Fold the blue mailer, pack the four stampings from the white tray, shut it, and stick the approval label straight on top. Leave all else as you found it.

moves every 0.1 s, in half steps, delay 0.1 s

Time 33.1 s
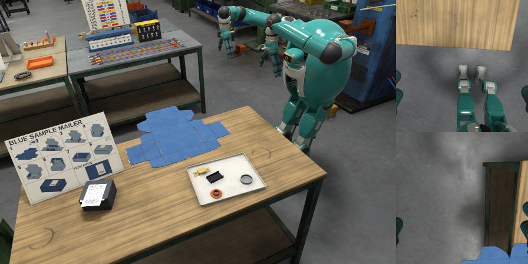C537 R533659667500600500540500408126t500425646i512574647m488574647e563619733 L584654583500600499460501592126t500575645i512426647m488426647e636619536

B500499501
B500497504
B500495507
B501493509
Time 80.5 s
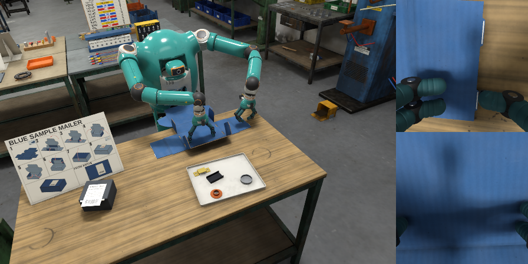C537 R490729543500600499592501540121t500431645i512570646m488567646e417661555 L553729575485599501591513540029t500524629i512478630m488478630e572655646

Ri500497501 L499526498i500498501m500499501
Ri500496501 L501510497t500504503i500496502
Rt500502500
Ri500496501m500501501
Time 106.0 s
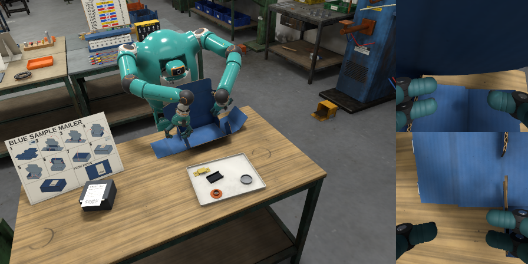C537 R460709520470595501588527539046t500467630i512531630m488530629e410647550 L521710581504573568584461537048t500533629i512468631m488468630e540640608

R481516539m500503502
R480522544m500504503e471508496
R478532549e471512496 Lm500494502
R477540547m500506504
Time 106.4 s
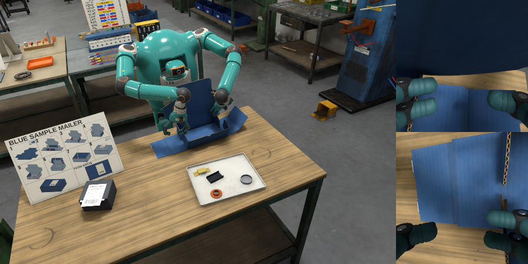C537 R456711529471596501588527539046t500467630i512531630m488529629e402648548 L521710581504573568584461537048t500533629i512468631m488468630e540640608

R481536535
R488526520m500507504
R495522508m500507504 Lm500494503
R496520501m500508504
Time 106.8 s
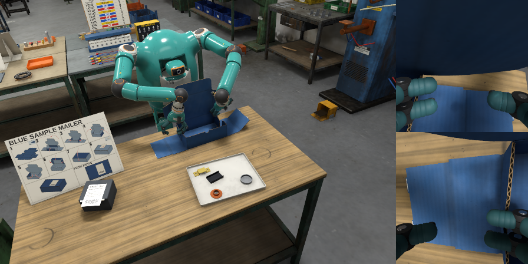C537 R453715536471596501588526539046t500467630i512531630m488529629e396651548 L521710581504573568584461537048t500533629i512468631m488468630e540640608

hold
Rm500509505 Lm500495502
Ri500501501m500509505
R497518497m500510505
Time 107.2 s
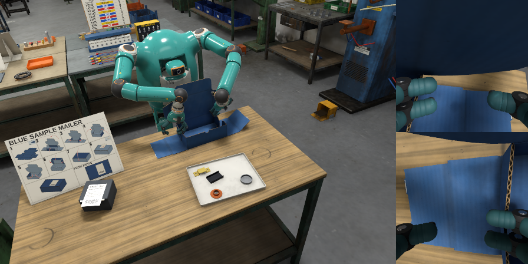C537 R453715536472596501589525539046t500467630i512531630m488529629e396651548 L521710581504573568584461538048t500533629i512468631m488468631e540640608

Ri500502501
Rm500510505 L504498499501500497500t500492500i500505500m500504500
Rm500510505 L509478496494502500500t500491500e508466505
L521462488477506507500t500493500i500505500m500507499e535436523
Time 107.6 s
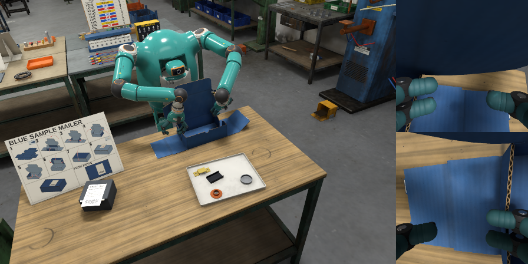C537 R453715536473596501589525539047t500467630i512531630m488531630e396651548 L521709581504574567584461538044t500530629i512470631m488468632e541640608

Ri500502501 L536454477455510517500t500496500i500505500m500506499e568426555
Rm500508504 L545466478442508527500i500505500m500505500e593448586
L553476482438504534500t500502500i500501500m500501500e602476611
Rm500506504 L557492491442500539500t500498498i500503498m500504498
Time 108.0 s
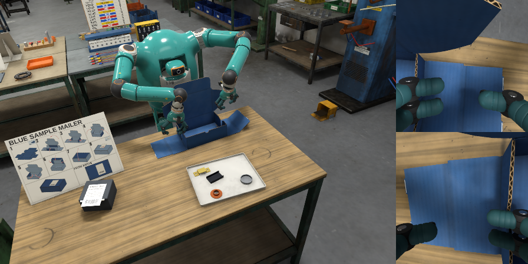C537 R453715536473596501589524540048t500467630i512532631m488534632e396651548 L529701577494593537590489542032t500524629i512476631m488475631e554626619

Rm500505503 L559504497444498545500t500501500i500501500m500501500
Rm500504503 L563510502448496548500t500496498i500505498m500505498
Ri500502501 L570518510452494553500t500499501i500501501m500501501
Rm500503503 L576536518459496554500t500496499i500503499m500503499
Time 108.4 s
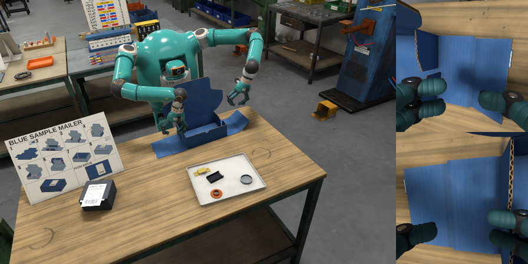C537 R453715536473596501589524540049t500467630i512532631m488534632e396651548 L541702576461592497584538538028t500524628i512478630m488478630e573630647

L580562525468498555500t500501501i500498501m500499501e518574564
Rm500503503 L557586519476498548500t500501501e503586525
Rm500503502 L513600499484500532500i500498501m500499501e491588493
L475582484491500516500e486566480
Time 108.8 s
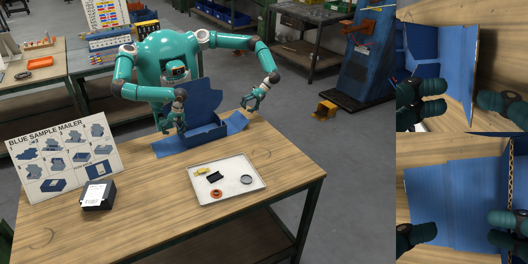C537 R453715536473596501589524540048t500467630i512532630m488532632e396651548 L554716580430568477562573528028t500523629i512478630m488478630e578646661

Rm500503502 L453546477497500508500e489540483
L460512479497500503500e495518493
L479506491
hold
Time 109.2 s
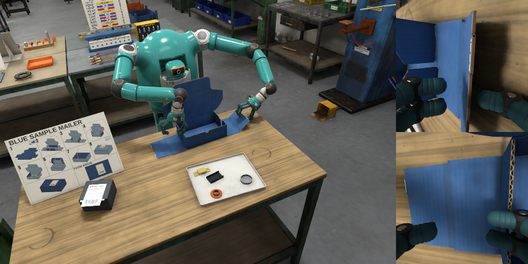C537 R453715536473596501589524540047t500467630i512531630m488531631e396651548 L546724576426563475558578525029t500523629i512477630m488477631e575657658

hold
hold
Ri500502502m500505503 L479496489500500504500
L458488480499500509500
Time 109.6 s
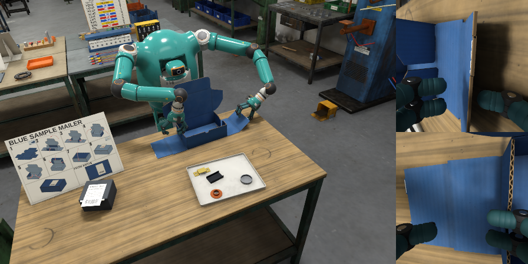C537 R453715536473596501589525539047t500467630i512531630m488531631e396651548 L544724576426562475557579525029t500523629i512477630m488477631e575657658

Rm500506502 L452482476494500513500e494522496
L451478474490500519500e491534499
Ri500502501 L450478476488500526500e487548499
L450476476488500530500e481558501
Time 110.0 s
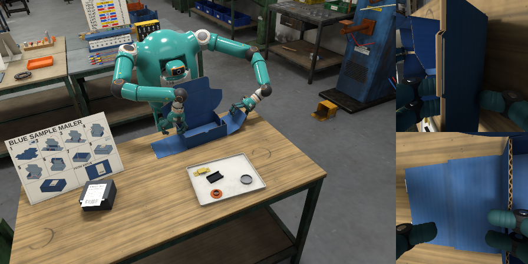C537 R453715536473596501589525539047t500467630i512532631m488530630e396651548 L535719571419552472548585521030t500524630i512477630m488477631e574661657

Rm500508504 L451476478490500523500e482550498
L449478479494502513500e485534495
R494518500 L451480478501502502500e490516491
Rm500501501 L453484477504500494500e497500486
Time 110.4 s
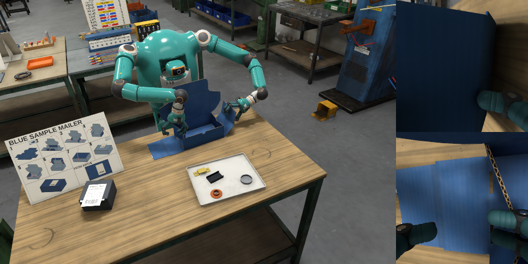C537 R453717536471596502588526539051t500467630i512533631m488537633e396652548 L523713566413539470536592516029t500524629i512477630m488477631e570671656

Ri500500501m500497499 L462490480501500497500t500500501
Ri500499499m500495498 L472504489500500500500
Ri500498499 L483526494507500484500
Rm500497498 L490540495518500463500t500500499
